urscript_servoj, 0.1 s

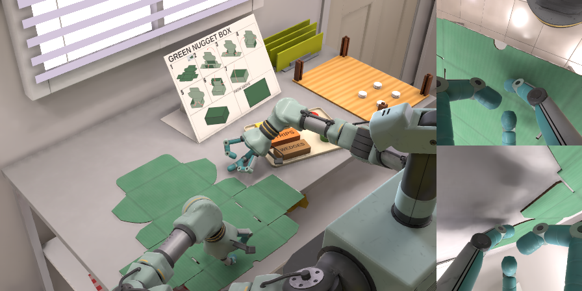R joints 59 29 -51 48 118 -76 -73, 683 -192 21, 29 65 -70, -17 76 63, 9, tips 0 0 147, 16 9 109, -16 9 108. L joints 62 35 -79 113 97 -82 55, 425 41 21, 0 -42 -91, -73 62 -29, 9, tips 0 0 147, 16 -10 109, -16 -10 108. Torso joints 410. Base. Camera -269 710 1164, 58 -52 -63, -66 -75 0
servoj([1.0319, 0.5024, -0.8976, 0.8331, 2.0551, -1.3183, -1.2732]) # right
rq_move(239) # right
set_thumb([0.000, 0.000, 0.147]) # right
set_index([0.016, 0.009, 0.109]) # right
set_middle([-0.016, 0.009, 0.108]) # right
servoj([1.0891, 0.6101, -1.3843, 1.9736, 1.6939, -1.4347, 0.9577]) # left
rq_move(238) # left
set_thumb([0.000, 0.000, 0.147]) # left
set_index([0.016, -0.010, 0.109]) # left
set_middle([-0.016, -0.010, 0.108]) # left
set_torso([0.410])
set_base([0.000, 0.000, 0.0000])

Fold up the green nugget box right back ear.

servoj([1.0314, 0.4981, -0.9019, 0.8425, 2.0466, -1.3100, -1.2626]) # right
set_thumb([0.000, -0.001, 0.147]) # right
set_index([0.016, 0.009, 0.108]) # right
set_middle([-0.017, 0.009, 0.109]) # right
servoj([1.0483, 0.6095, -1.3863, 1.9580, 1.6511, -1.4091, 0.9373]) # left
set_index([0.017, -0.009, 0.109]) # left
